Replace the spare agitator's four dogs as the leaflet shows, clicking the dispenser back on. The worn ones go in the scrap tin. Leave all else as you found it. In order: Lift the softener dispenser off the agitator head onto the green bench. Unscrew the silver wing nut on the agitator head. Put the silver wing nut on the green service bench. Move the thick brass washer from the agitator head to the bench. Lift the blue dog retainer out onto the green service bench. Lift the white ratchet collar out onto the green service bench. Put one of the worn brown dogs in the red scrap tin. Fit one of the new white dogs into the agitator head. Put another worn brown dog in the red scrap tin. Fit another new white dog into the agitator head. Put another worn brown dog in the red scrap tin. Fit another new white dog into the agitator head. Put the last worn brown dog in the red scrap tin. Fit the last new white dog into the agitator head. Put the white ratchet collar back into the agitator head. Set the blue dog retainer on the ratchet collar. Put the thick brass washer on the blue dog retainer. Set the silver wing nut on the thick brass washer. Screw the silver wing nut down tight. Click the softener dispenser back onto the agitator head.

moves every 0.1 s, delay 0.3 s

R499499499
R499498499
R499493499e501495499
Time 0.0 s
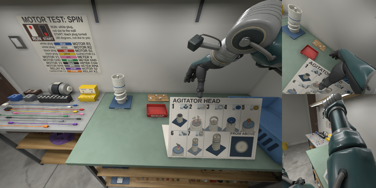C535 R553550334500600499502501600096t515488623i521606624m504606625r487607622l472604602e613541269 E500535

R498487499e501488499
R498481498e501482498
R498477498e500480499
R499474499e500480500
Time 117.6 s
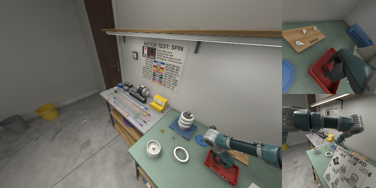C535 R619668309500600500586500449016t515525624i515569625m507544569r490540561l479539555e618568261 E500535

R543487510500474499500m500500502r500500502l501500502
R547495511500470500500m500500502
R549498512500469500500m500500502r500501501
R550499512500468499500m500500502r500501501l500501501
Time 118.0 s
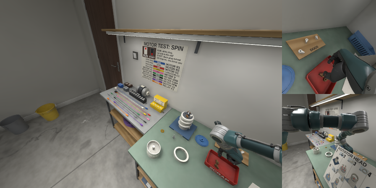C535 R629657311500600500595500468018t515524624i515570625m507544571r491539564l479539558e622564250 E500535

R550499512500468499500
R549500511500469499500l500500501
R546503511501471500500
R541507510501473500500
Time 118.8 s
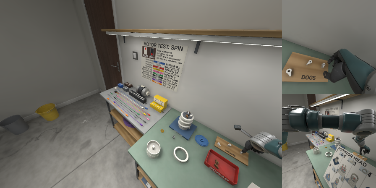C535 R668659321499600499587501550018t515524624i515570625m507544574r490540566l479539560e622564244 E500535

R499500498
hold
hold
hold
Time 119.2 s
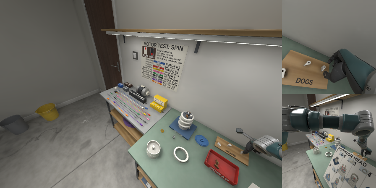C535 R669663322500600500585500552018t515524624i515570625m507544574r490540566l479539560e622565246 E500535

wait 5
R498505500500499500500
R498510501500498500500
R498513501
R499512500501499499500
R498511499
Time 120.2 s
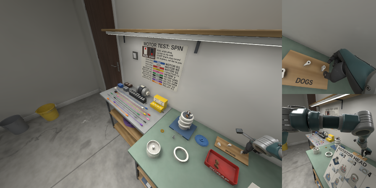C535 R669664322500600500585500552018t515524624i515570625m507544574r490540566l479539560e622565247 E500535

R498509498
R498505499500500500500
hold
hold
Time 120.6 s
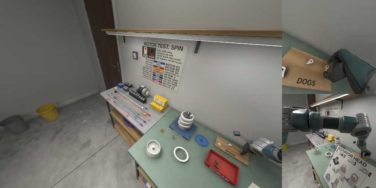C535 R669670322500600500584499554018t515524624i515570625m507544574r490540566l479539560e621568251 E500535

hold
hold
hold
R499498498
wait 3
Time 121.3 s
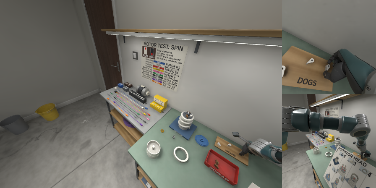C535 R669671322500600500584500554018t515524624i515570625m507544574r490540566l479539560e621568252 E500535

Rt500505500i500496500
R498499498
Ri500496500
Rt500504500i500496500
Rt500504500i500495500
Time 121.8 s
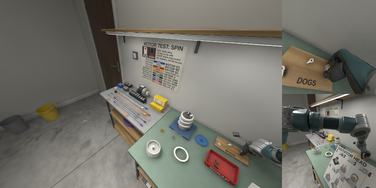C535 R669671322500600500584500554013t515527624i516567625m507544574r490540566l479539560e621568251 E500535

Rt500501500i500499500
Rt500504498i500495498m500500499r500500499l500500499
Rt501505498i501494498m500500497r500500497l500500497
Rt501507498i501493498l501500497
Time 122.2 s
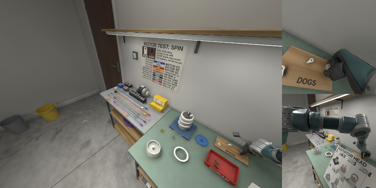C535 R669671322500600500584500554011t515529625i515566626m507544574r490540566l479539560e621568251 E500535

Rm500500497r500500497
Rt500507499m500500497r500500497l501501497
Rm500500497
Rm500500497r500500497
R498493499m500500497r499501498l500501498
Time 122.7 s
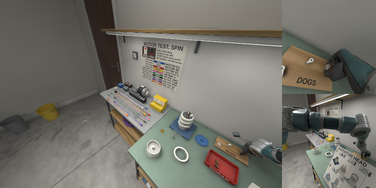C535 R669671322500600500584500554010t515529624i516565625m507544571r491540563l479539557e621568251 E500535

R498484499
R494475501
R486469506500501500500r500501499l500500499
R476468513500502500500
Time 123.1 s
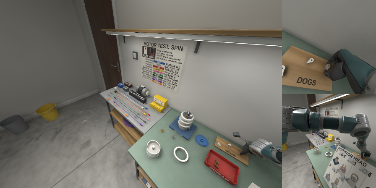C535 R669670322500600500584500554010t515530624i516565625m507544567r490540560l479540554e621568251 E500535

R467470519500503500500
R462471523500504500500
R460471525500504500500
R460470524500504500500
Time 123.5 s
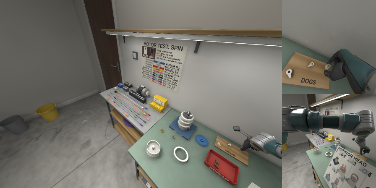C534 R664659325500600500585499553010t515530624i516565625m507544566r490541558l479541553e622564245 E500535

R460470524500503501500
R460471524500503500500e496493520
R460471524500504500500e495492523
R460471524500504500500e493492525
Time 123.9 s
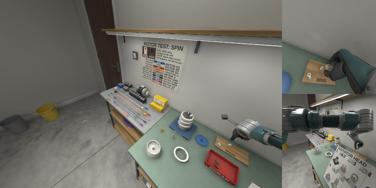C535 R649647335501600500588499548010t515530624i516565625m507544566r490542558l479541553e622562247 E500535

R460471524500503500500
R460470524500503500500
R460470524500504501500
R460471524500504501500
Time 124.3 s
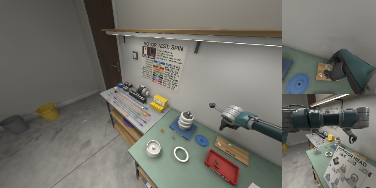C535 R633635346500600500590499543010t515530624i516565625m507544566r490542558l479541553e620559256 E500535

R460472524500504500500e483490532
R458475525500503500500e479489536
R457480526500504500500e476490536
R456488527500504500500e472494538
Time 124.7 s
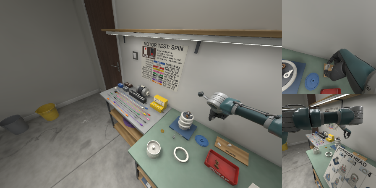C535 R617623356500600500592500539010t515530624i516565625m507544566r490542558l479541553e615556267 E500535

R455499527500504500500
R458510525500503500500
R464520521500503500500
R475524514
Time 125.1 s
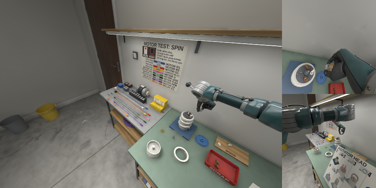C535 R600615368500600500594500533010t515530624i516565625m507544566r490542558l479541553e606552282 E500535

R488524505
R497518500
R500508498
hold
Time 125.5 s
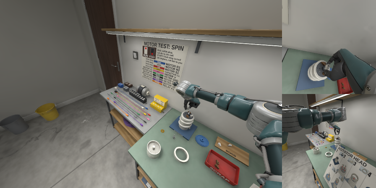C535 R585623377500600500596500529010t515530624i516565625m507544566r490542558l479541553e594557295 E500535

hold
hold
hold
hold
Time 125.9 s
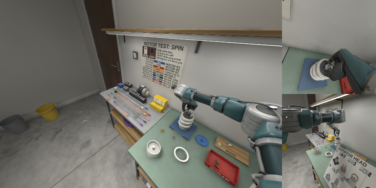C535 R585627377500600500596500530010t515530624i516565625m507544566r490542558l479541553e594558295 E500535

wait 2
R500505500500502500500
R501510500
R500511500e495504505
R499509500
R498507499
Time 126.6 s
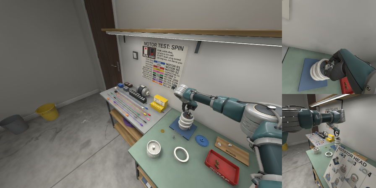C535 R585628378500600500596500528010t515530624i516565625m507544566r490542558l479541553e593558296 E500535

R499507498
R499506499
R499506499
hold
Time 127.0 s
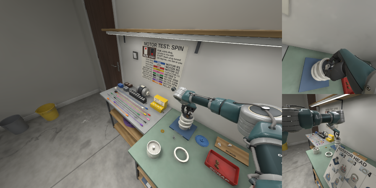C535 R585632378500600500596500528010t515530624i516565625m507544566r490542558l479541553e592560296 E500535

hold
hold
hold
hold
hold
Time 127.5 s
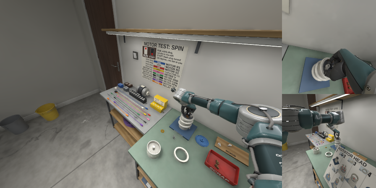C535 R585634378500600500596500528010t515530624i516565625m507544566r490542558l479541553e592561297 E500535

hold
hold
hold
hold
hold
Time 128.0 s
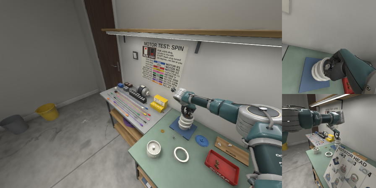C535 R585634378500600500596500528010t515530624i516565625m507544566r490542558l479541553e592561297 E500535

hold
hold
hold
R499500496t501505499i500496499
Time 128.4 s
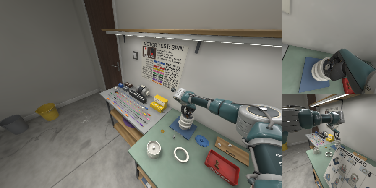C535 R585634378500600500596500528010t515530624i516565625m507544566r490542558l479541553e592561296 E500535

R499498496t500501500i500499500
Rt500499500i500501500
Rt499498500i500501500
Rt500497500i500501500
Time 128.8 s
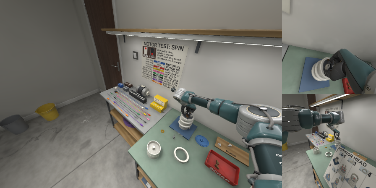C535 R585634378500600500596500528010t515530624i515566625m507544566r490542558l479541553e592561296 E500535

Rt500497500i500502500
Rt500497500i500503500
Ri500502500
Ri500499500
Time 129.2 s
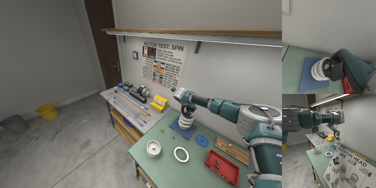C535 R585633378500600500596500528014t515527624i515568625m507544566r490542558l479541553e592561296 E500535

Ri500499500
R499501497500501500500
hold
hold
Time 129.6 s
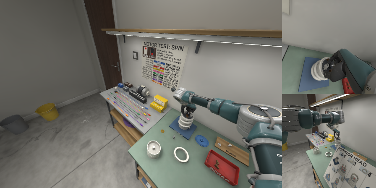C535 R585633378500600500596500528016t515525624i515568625m507544566r490542558l479541553e592561296 E500535

hold
hold
hold
hold
hold
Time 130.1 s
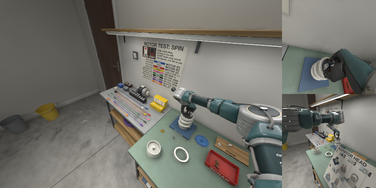C535 R585633378500600500596500528016t515525624i515568625m507544566r490542558l479541553e592561297 E500535

hold
hold
hold
hold
